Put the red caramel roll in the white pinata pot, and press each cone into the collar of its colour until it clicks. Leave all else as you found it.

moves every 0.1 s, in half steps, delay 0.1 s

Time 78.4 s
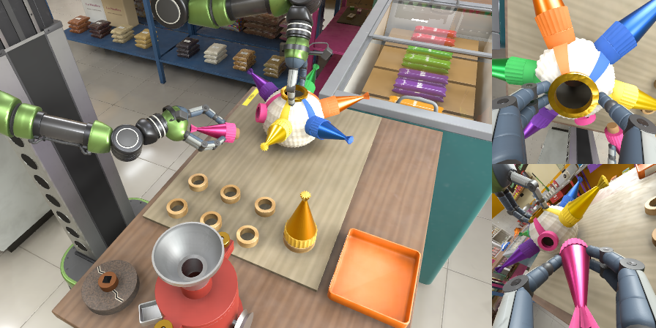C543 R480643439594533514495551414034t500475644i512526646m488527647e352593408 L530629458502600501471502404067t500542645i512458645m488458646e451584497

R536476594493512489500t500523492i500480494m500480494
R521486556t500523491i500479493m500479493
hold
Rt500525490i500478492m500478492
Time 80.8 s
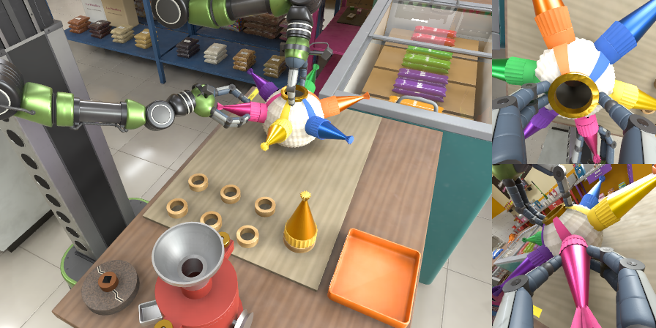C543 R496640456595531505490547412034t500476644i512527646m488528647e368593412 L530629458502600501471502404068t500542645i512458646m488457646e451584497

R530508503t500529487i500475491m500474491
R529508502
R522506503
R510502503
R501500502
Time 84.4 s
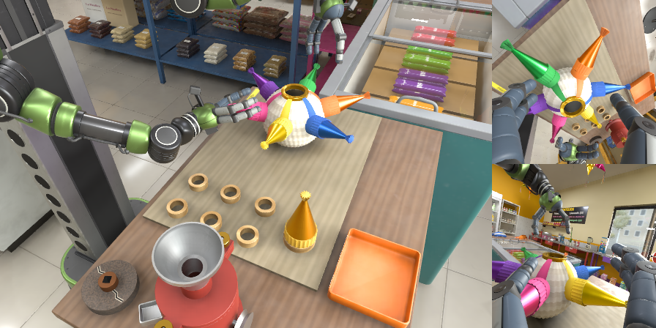C543 R499621439593470524514468406111t500435645i512563647m488563647e372593409 L551609475500596473540475412110t500564645i512437646m488437646e460580507

R499502477460488467500
R496506478459488469500
R494506479459486469500
R491510483459486469500
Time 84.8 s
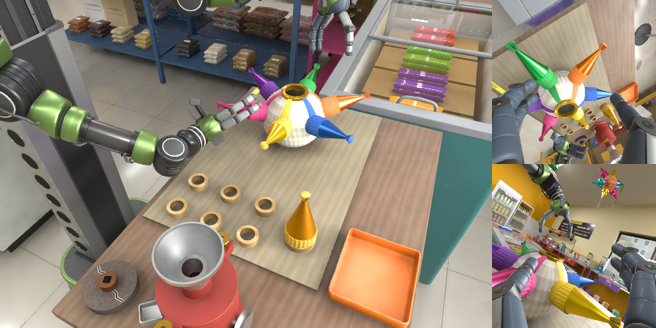C543 R499622436584461537512446417110t500435645i512563647m488563647e378592408 L555607477502595468550472418110t500564645i512437646m488437646e460580509

R488510484459486469500
R485510487459484471500
R484510491459484471500
R481510492458482473500
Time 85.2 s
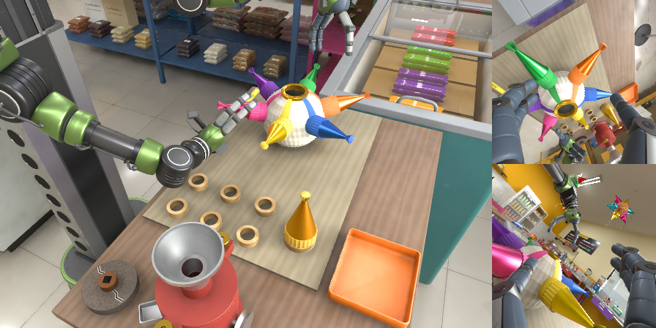C543 R497624434574458553507427432110t500435645i512563647m488563647e383591406 L555607477502595468550472418110t500564645i512437646m488437646e460580509

R484506491458482473500
R486502485458482473500
R489496480458482473500
R494488471458480473500
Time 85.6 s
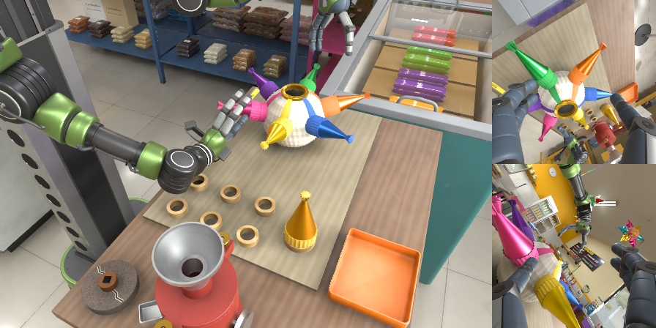C543 R495625433561462569500413451110t500435645i512563647m488563647e386590404 L555607477502595468550472418110t500564645i512437646m488437646e460580509

R500480465458480475500
R505472456458480475500
R512464447458480475500
R517458438458480475500
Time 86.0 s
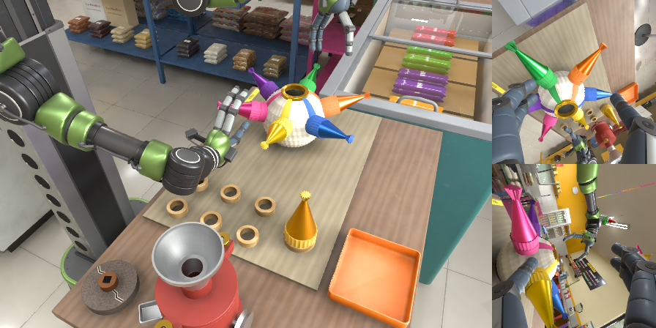C543 R495622428548472583491404473110t500435645i512563647m488563647e389589401 L555608477502595468550472418110t500564645i512437646m488437646e460580509

R519454430459480475500
R522454421458478475500
R521460417457478477500
R520476420457478477500
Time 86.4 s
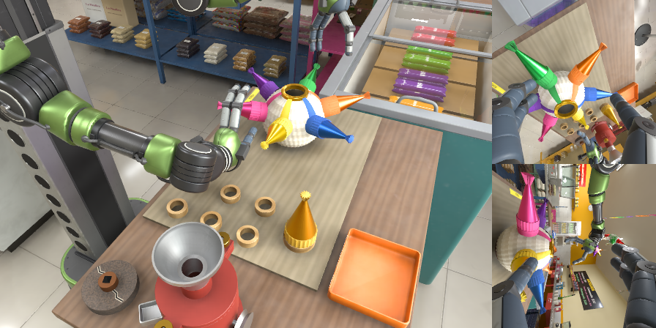C543 R498616417535487593480402494110t500435645i512563647m488563647e395586396 L555607477502595468550472418110t500564645i512437646m488437646e460580509

R514496431456478478500
R507524450456478478500
R502546465456478480500
R497560476456478480500
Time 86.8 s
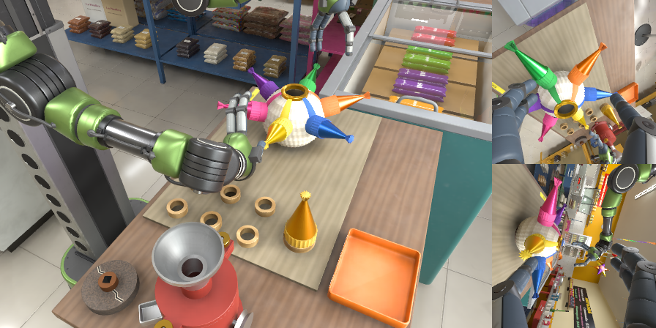C543 R501617406523506597467406513110t500435645i512563647m488563647e403582390 L555608477502595468550472418110t500564645i512437646m488437646e460580509

R493562483458478481500
R493546489469484486500
R493526494
hold
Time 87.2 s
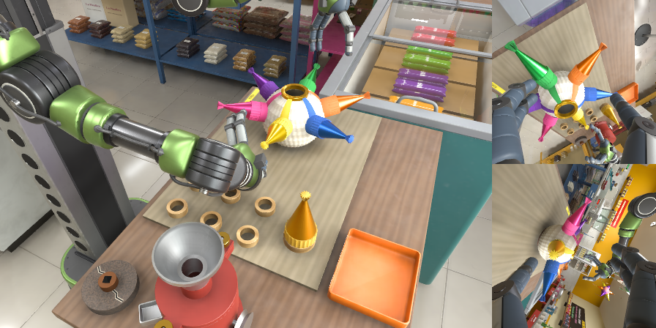C543 R500626404514524596457414528110t500435645i512563647m488563647e406580389 L555608477502595468550472418110t500564645i512437646m488437646e460580509

hold
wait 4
R494498500
hold
hold
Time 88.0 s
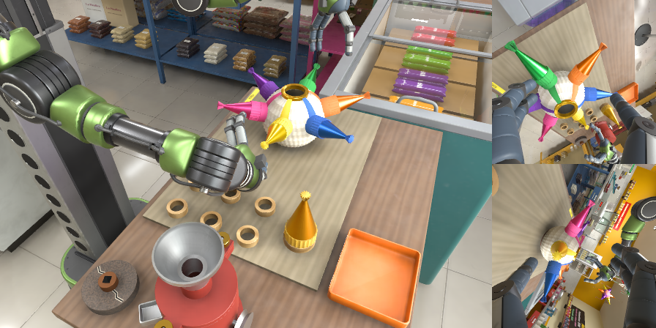C543 R500627404513526596456415529110t500435645i512563647m488563647e406580390 L555608477502595468550472418110t500564645i512437646m488437646e460580509

hold
R496498499
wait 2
R497512491487492494500
R499526483472486489500
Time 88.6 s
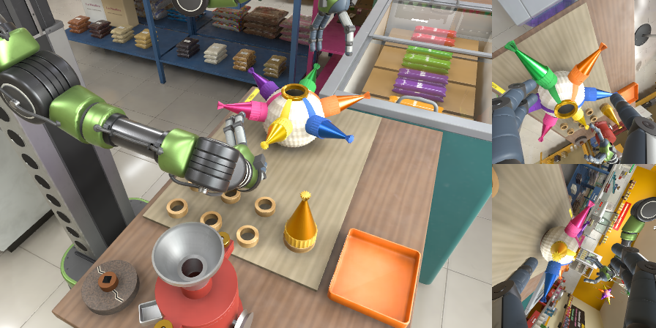C543 R499627403513526596456415529110t500435645i512563647m488563647e406580390 L555608477502595468550472418110t500564645i512437646m488437646e460580509

R504530472460480486500
R510526466457478485500
R518514460455476484500
R527502460455476484500
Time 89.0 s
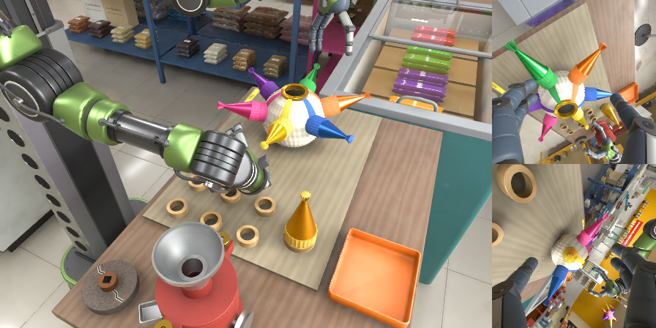C543 R500632399506544590447426540110t500435645i512563647m488563647e408579389 L555607477502595468550472418110t500564645i512437646m488437646e460580509

R535488460452476486500
R541476460452476486500
R546466464452476486500
R550460467454476486500
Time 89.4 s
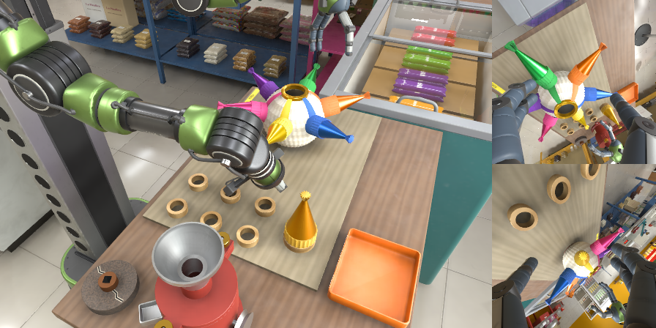C543 R506631392499565576435442549110t500435645i512563647m488563647e413576389 L555608477502595468550472418110t500564645i512437646m488437646e460580509

R550458467453478488500
R548460464453478488500
R546466458452478487500
R542474452451478489500
